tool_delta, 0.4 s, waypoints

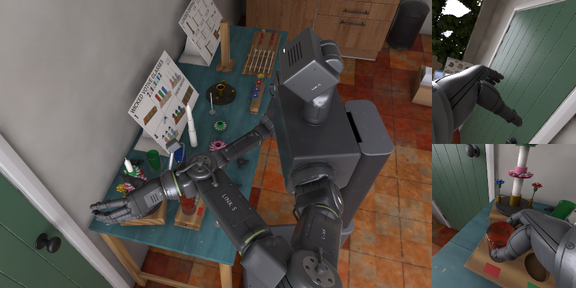R -165 1175 651, -14 81 -57, -97 0 24, 49, tips 12 10 104, 17 72 105, 3 71 105, -11 65 102, -23 67 92. L -253 616 366, -92 26 30, 36 21 91, 81, tips 13 10 103, 18 -89 104, 3 -89 105, -11 -90 102, -24 -88 86. Base. Camera 2066, -4 78 62, 100 5 0

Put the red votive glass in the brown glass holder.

R499500501500500500506t500496500i500504500m500504500r500503500l500504500 L500500500500500500500 B500500500
